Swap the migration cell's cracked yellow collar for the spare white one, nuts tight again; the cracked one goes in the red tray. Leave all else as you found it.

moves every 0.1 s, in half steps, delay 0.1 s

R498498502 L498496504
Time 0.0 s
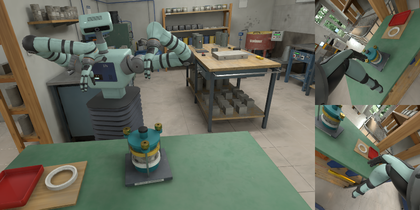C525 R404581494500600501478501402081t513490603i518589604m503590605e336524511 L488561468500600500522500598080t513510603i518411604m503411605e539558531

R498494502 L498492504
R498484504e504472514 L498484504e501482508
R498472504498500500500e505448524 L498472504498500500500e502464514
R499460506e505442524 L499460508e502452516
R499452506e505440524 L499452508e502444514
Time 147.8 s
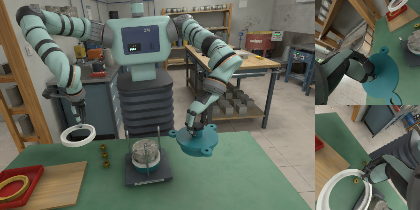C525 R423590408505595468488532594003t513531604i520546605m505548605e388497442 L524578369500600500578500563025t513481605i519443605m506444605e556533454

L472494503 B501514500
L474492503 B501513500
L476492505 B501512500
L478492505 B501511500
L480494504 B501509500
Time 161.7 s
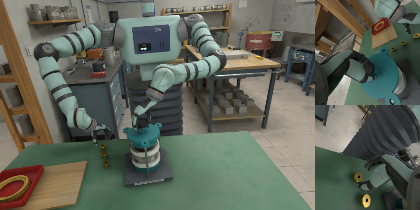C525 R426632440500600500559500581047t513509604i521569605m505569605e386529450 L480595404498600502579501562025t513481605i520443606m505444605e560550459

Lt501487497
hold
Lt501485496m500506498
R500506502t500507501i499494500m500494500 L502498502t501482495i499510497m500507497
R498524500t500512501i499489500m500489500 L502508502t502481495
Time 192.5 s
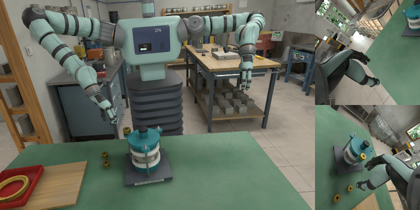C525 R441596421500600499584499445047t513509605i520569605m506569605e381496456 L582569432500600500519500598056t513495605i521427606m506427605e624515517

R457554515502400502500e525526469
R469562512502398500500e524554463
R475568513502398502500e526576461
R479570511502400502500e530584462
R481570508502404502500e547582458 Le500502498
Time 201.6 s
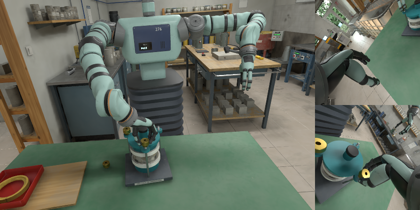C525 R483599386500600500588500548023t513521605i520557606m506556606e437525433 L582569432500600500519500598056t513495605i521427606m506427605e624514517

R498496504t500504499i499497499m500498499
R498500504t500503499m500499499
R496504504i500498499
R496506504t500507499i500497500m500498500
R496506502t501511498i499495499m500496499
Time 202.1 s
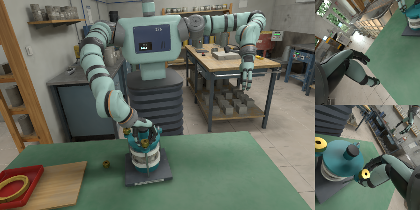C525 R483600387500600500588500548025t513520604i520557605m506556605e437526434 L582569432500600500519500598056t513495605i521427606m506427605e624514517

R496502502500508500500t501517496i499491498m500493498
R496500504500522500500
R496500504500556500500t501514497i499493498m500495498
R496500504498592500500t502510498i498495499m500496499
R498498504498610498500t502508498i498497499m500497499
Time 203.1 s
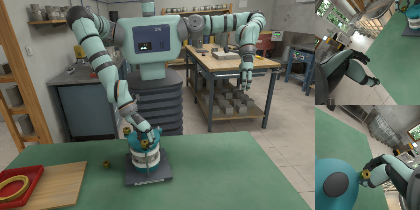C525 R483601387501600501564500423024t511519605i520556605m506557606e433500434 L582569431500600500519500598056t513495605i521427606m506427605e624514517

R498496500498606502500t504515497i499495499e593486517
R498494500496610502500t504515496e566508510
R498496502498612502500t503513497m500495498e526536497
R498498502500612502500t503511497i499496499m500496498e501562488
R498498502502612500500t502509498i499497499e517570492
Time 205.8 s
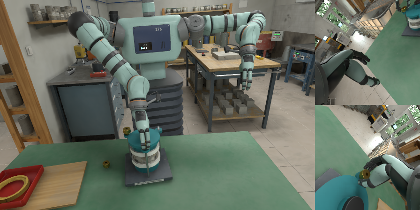C525 R483601387499600501532501405031t513517605i520561606m505561606e429504433 L582569432500600500519500598056t513495605i521427606m506427605e624514517

R496498500500388498500
R496496498502388498500
R498496498502388498500e534516496
R500494498500386498500e507554493
R496498500500388500500e505584491 Le500500496
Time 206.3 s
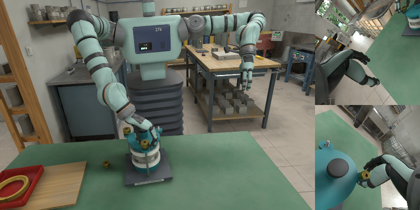C525 R483600387500600499599500485032t514516605i520561606m506561606e432506433 L583569432500600500519500598056t513495605i521427606m506427605e624514517

R492498497500394500500e528602495
R492500497502410502500e553608504
R496498498502450502500t499502500
R498498502500486500500
hold
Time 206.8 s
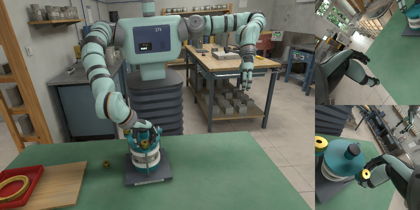C525 R482601387500600500588500548031t513518605i520561606m506561606e439525433 L582569431500600500519500598056t513495605i521427606m506427605e624514517

hold
R496496502i500495500m500496500
R498496502500502500500t500506499i500497499m500497499
R498498502500508500500t501516496i499492498m500493497
R498498502500518500500t503528491i499488496m499488495
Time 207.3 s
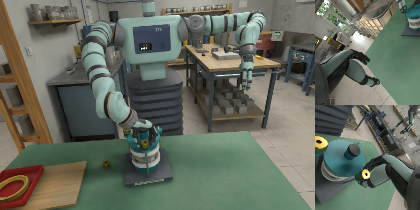C525 R482601387500600500589500546026t513519605i520558605m506558605e439525433 L582569432500600500519500598056t513495605i521427606m506427605e624514517

R498498502500554500500t504533486i498485495m499485494
R498496502498592500500
R498494502498608498500t502529488i498487496m499487495
R500496502500612498500t503530488i498486496m499486495
R502496502500612498500t502527489i498488496m500487495
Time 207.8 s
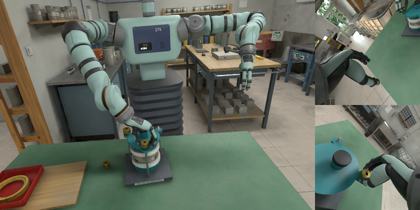C525 R482601387500600500597501476022t513522604i520556605m505557604e426511433 L582569432500600500519500598056t513495605i521427606m506427605e624514517

R502496502500610500500t502524491i499490497m500490496
R502496500498612500500t502519494i499492498m500492497e592448509
R500494498496612500500t503516496i499494499m500493498e586470510
R498494498498612502500t504515496i499495499m500494498e561500505
R498496498498612502500t503514497i499495499e526530497
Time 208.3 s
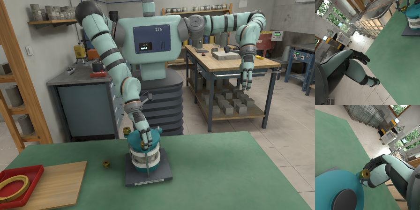C525 R483601387501600500525500403023t511521604i520556605m505557605e440497435 L583569432500600500519500598056t513495605i521427606m506427605e624514517

R498496500500610502500t503512497i500496499m500495498e507556491
R496496500500610502500t502512497e530562494
R498498500500612500500
R500496502498612500500t501514496
R500496502498610500500t501517495i499494498m500494498
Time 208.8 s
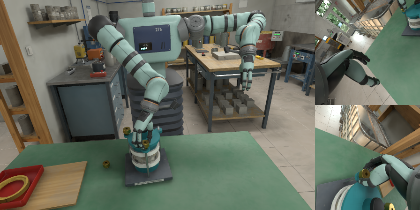C525 R482601387500600500427501432023t513520605i520556605m505557605e449508435 L582569431500600500519500598056t513495605i521427606m506427605e624514517

R500496502500602500500t501519495i498493498m500493498
R498496502500562500500t502520494i498491498m499491497
R498496504500520500500t503521493i498491497m499490496
Rt502517495i499492498m499491497
Rt502514496i499493498m500493497
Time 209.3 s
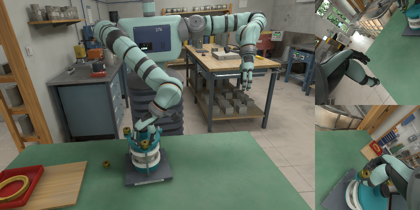C525 R482601387500600501401500485023t513522604i520557605m505557605e461521438 L582569431500600500519500598056t513495605i521427606m506427605e624514517

Rt501511497i499495498m500494498
Rt500504499i500498499m500498499
R498496502498490500500t499500500i499500500m500501500
R498496500498450500500t500499500i500501500m500501500
R496496500500408500500t500498500i500502500m500502500
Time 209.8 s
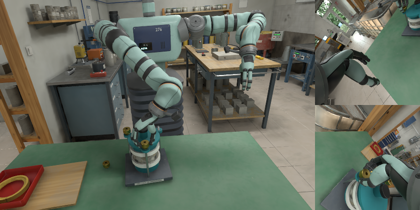C525 R482601387499600500405499469026t513520605i520558605m505559605e459517437 L582569431500600500519500598056t513495605i521427606m506427605e624514517

R496496502502390500500t500498500i500502500m500502500
R496496502502388498500
R498498502502386498500t499499500e422466489
R498498502502386498500
R498498502500386498500
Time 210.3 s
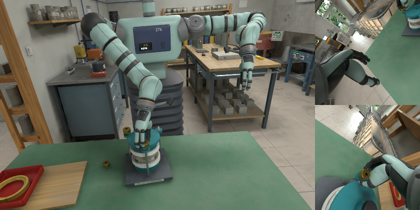C525 R482601387499600501482500402030t513518604i520560605m505561605e438505433 L582569432500600500519500598056t513495605i521427606m506427605e624514517

R498498502500386498500e424494501
R496498502502386500500i500501500
R496498502502388500500
R498498500500388498500
R500496498500386496500e538506498
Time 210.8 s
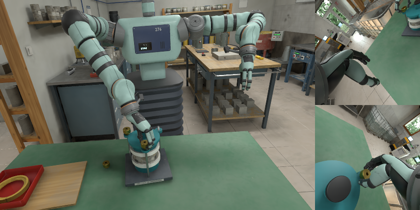C525 R483601387499600500579501438030t513518604i520561605m505561605e430502434 L582569432500600500519500598056t513495605i521427606m506427605e624514517

R500494498500386498500e517544492
R496496502502386500500e505576491 Le500502496
R494498501502390502500e518598496
R492500497500398502500
R492500499500436500500e551582506
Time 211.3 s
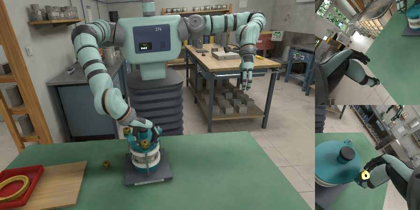C525 R483601387500600499595500530032t513516605i520561605m505561605e433515433 L582569432500600500519500598056t513495605i521427606m506427605e624514517

R500496504502478500500e521540506
hold
R496498504500500500500
hold
R496498502t500502500i500499500m500499500
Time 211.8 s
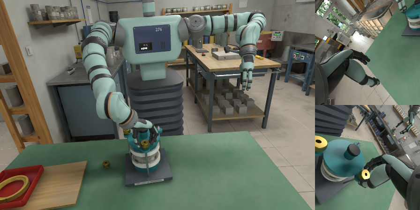C525 R482601387500600500588500548031t513517605i520561605m505561605e439525434 L582569432500600500519500598056t513495605i521427606m506427605e624514517

Rt500505500i500496500m500495500
R498498502498502500500t500505500
R498498502498506500500t500501500i500496500
R498496504500514500500t500507498i500499499m500499499
R496496504500546500500t502520494i499493498m500493497
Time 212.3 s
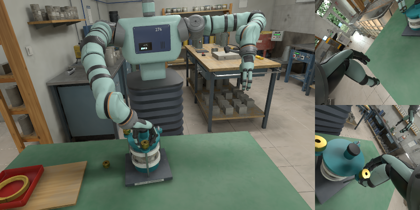C525 R483601387500600500590500543025t512519605i520558605m505557605e437523433 L582569432500600500519500598056t513495605i521427606m506427605e624514517

R496498502500586500500t504531488i499488496m500488495
R498496504500606498500t505532487i498486496m499487494
R500494504498612498500i498485496m499486495
R502494504500612498500
R504494504500612498500t504528489i498487496m500487495
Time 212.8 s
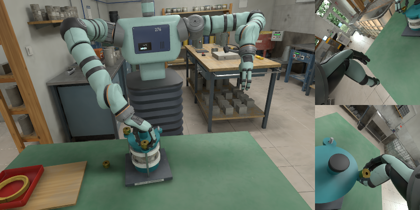C525 R482601387499600500592501460021t512523604i520557605m505556605e425508433 L582569432500600500519500598056t513495605i521427606m506427605e624514517

R502496502498612500500t504524491i498489497m500489496e588446508
R502494500498610500500t505520494i499492498m500492497e586466510
R500494500498610500500t504515496i499495499m500495498e563492507
R500494500498612502500t503511497i500496499m501496498e534524498
R500496500500612502500t503509498i499497499m501497499e511550493
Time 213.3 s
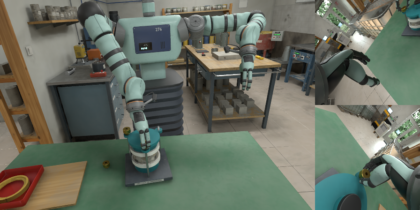C525 R482601387501600500509500400023t512521604i520557605m505556605e442497435 L582569432500600500519500598056t513495605i521427606m506427605e624514517

R500496500500612500500i500498499m500498499e519562494
R498496502500612502500t504511498i499497499m500496499
R500496502500612502500t504516496i499494499m500494498
R502496500498612500500t504522493i499492498m500493497
R500496500498608500500
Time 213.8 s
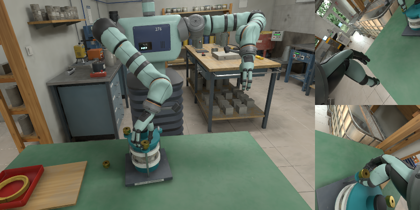C525 R482601387500600500411500455023t512521604i520557605m505556605e455514436 L583569432500600500519500598056t513495605i521427606m506427605e624514517

R500496502500572500500t504520494i499491498m499492497
R500496502500528500500t504519495
Rt504518495
Rt504516496
Rt503514496i499493498m500494498
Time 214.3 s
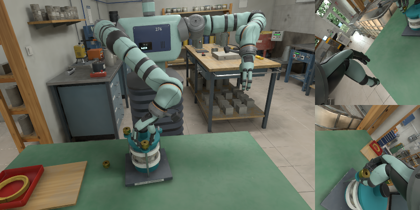C525 R482601387500600501401500485022t513522605i520558605m504556605e461522439 L582569432500600500519500598056t513495605i521427606m506427605e624514517

Rt501506499i500497499m500497499
R498496500500496498500t499500500i500501500m500501500
R496496500500460500500t499499500i500501500m500501500
R496496500500414500500t500498500i500502500m500502500
R496496500500392500500t500498500i500502500m500502500
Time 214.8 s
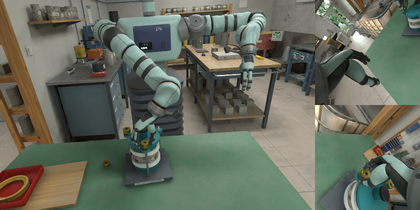C525 R482601386499600500411499454027t513520605i520559605m504559605e456514436 L583569431500600500519500598056t513495605i521427606m506427605e624514517

R496498502500388500500t499498500i500502500m500502500
R496498504502388498500t499498499m500501500e422462489
R496498504502388498500
R498498502502386498500
R498496502502386500500e421496499
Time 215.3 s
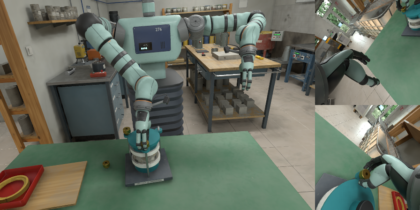C525 R483601387499600500500500400031t512517604i520561605m504560605e434506433 L582569432500600500519500598056t513495605i521427606m506427605e624514517

R496498502500388498500m501501500e442494503
R496500500500388498500t501501501
R496498500500386498500
R498494498500386498500e542494499
R500494500502386498500e528532495
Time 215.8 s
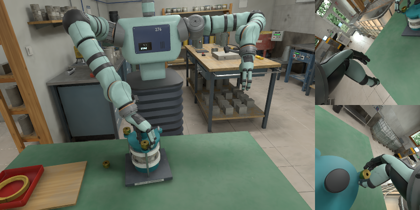C525 R483601387500600499589499453031t513517605i520561605m505561605e431502434 L582569432500600500519500598056t513495605i521427606m506427605e624514517

R498496502502388500500e509568493 Le500502496
R494498501500392502500t499502499e511590495
R492498497500398502500t498502499e540606501
R492500497502426502500t498503499e557596507
R496498500502468500500t499501500
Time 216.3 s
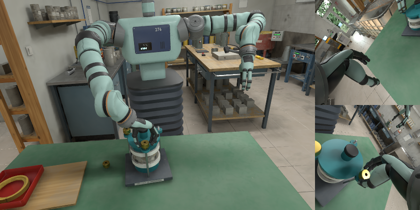C525 R482601386500600500589500545031t513518604i520561605m505561605e438524433 L582569431500600500519500598056t513495605i521427606m506427605e624514517

hold
hold
R496496504
hold
hold
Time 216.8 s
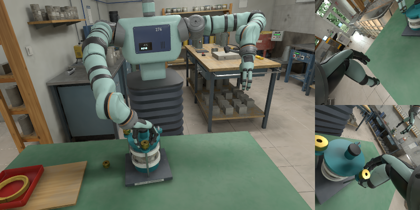C525 R482601387500600500588500548031t512518605i520561605m505561605e439526434 L582569432500600500519500598056t513495605i521427606m506427605e624514517

Rt500505500i500495500m500495500
R498498502500504500500
R498496504500508500500t500501500i500499500m501500500
R498496504500518500500t501509498i499497499m500498499
R498498504498554500500t502522493i498492497m499492496
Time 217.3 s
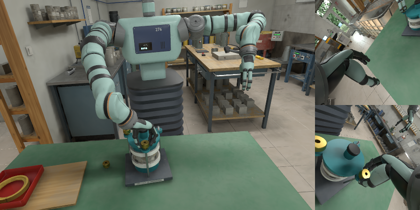C525 R482601387500600500591500541026t512519605i520558605m506558605e437523433 L582569431500600500519500598056t513495605i521427606m506427605e624514517

R498498504498592500500t504532487i498486495m499487494
R498494504500608498500
R500494504500612498500t505532486i498485495m500487495
R502494504500612498500t505531487
R504494504500610498500t505529489i498486496m500488496
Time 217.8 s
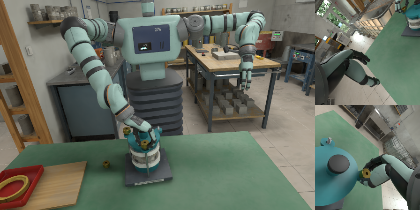C525 R482601387500600501584500447021t510523604i520557605m505557604e427504434 L582569432500600500519500598056t513495605i521427606m506427605e624514517

R502494502498610500500t506526490i498487496m500489496e588450508
R502492500498612500500t507522493i499490498m500491497e584468510
R502494498498612500500t507518495i499493498m499493498e553502504
R500494500498612502500t506514497i499495499m499495499e526530497
R500494500500612502500t506511497i499497499m500497499e511554493
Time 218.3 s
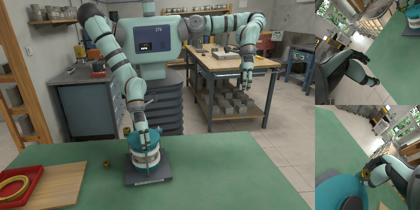C525 R482601387501600500493500400022t511521604i520556605m505557605e442501435 L582569432500600500519500598056t513495605i521427606m506427605e624514517

R500496500500610502500t505508498i499498499m500498499e528564495
R498496500500610502500t504507498m500499499
R500496502498612500500t503511498i499496499m500498499
R502494502498612500500t503517496i499494499m500495499
R500494500500602500500t504525491i499489497m500491496
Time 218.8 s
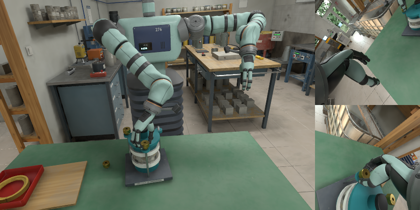C525 R482601387500600500409500458023t512521604i520557605m505557605e456516436 L583569432500600500519500598056t513495605i521427606m506427605e624514517

R498496500500562500500t504526490i498487496m500489495
R498496502498522500500t504525491i498486496m500488495
Rt503522492i498487496m500489496
Rt503520494i498488497m500490497
Rt503518494i498490497m500492497
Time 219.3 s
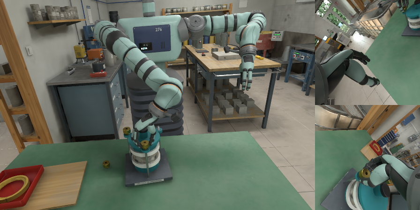C525 R482601387500600500401500485022t512522604i520557605m505557605e461522438 L582569431500600500519500598056t513495605i521427606m506427605e624514517

Rt503516496i499491498m500493498
R498494500t503514496i499493498m500494498
R498494498t502512497
Rt502511497i499494498m500495498
Rt503510498
Ri499494499
Rt503514497i499492499m500494498
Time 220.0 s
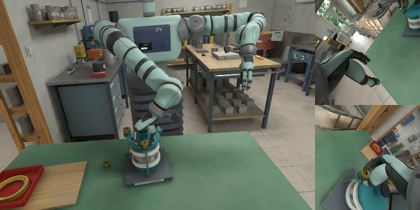C525 R482601387500600500401500485023t512522605i520557605m505557605e461523439 L582569432500600500519500598056t513495605i521427606m506427605e624514517

Rt501507498i499496499m500497499
Rt500500499i500500499m500500501
R498496500500472500500t500499500i500501499m500501500
R498496500500426500500t500499500i500502500m500502500
R498496500500398498500t500498500i500502500m500502499
R496496502502388498500t500498500i500503500m500502499
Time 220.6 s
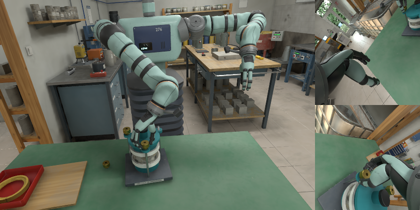C525 R483601386499600500413499450027t512519605i520559605m505559606e457516437 L583569431500600500519500598056t513495605i521427606m506427605e624514517

R496496504502386500500i500501500m500502500e426460487
R496498504500386500500m500501500
R498498502502388498500
R498500502502388498500t500499500e417494500
R496498502500386498500
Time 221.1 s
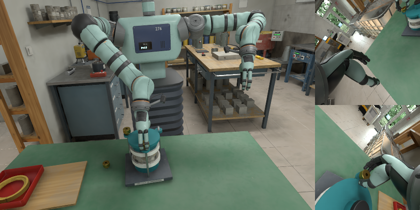C525 R483601386499600500514500401031t512517605i520560605m505561605e431506433 L582569432500600500519500598056t513495605i521427606m506427605e624514517

R496498502502386498500
R496496500502388498500t501500500m501500500
R498494500500388498500i500501500e548482500
R502492500500386498500e540518495
R500494502502386500500t500501500e519556492
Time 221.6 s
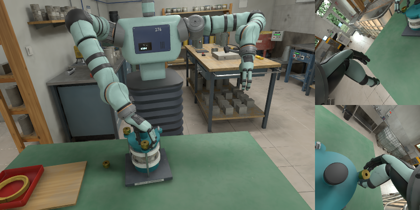C525 R483601387500600499594500467032t513516605i520561605m505561605e432504433 L582569432500600500519500598056t513495605i521427606m506427605e624514517

R496496500502390500500e513584494
R494500499502400500500e524606499
R494500499500416502500t499504499e547606505
R494498501500452502500t499503499
Rt500501500
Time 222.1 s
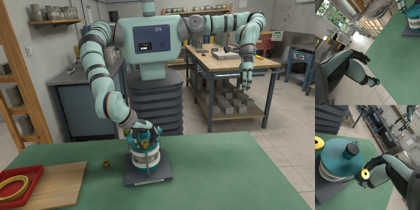C525 R482601386500600500589500546031t513518604i520561605m506561605e438523433 L582569431500600500519500598056t513495605i521427606m506427605e624514517

hold
hold
hold
R496498502
hold
